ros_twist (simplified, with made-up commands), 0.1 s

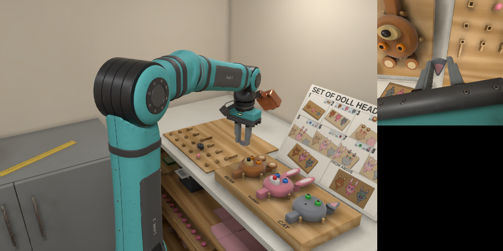R 499 362 109, 0 1 -100, -47 88 1, 28. Base. Camera -10 -617 666, 28 87 -41, 95 -32 -3

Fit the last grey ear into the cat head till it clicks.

twist: {linear: {x: 0.051, y: -0.239, z: 0.009}, angular: {x: 0.00, y: 0.00, z: 0.00}}
gripper: {position: 0.024}
cmd_vel: {linear: {x: 0.000, y: 0.000}, angular: {z: 0.00}}
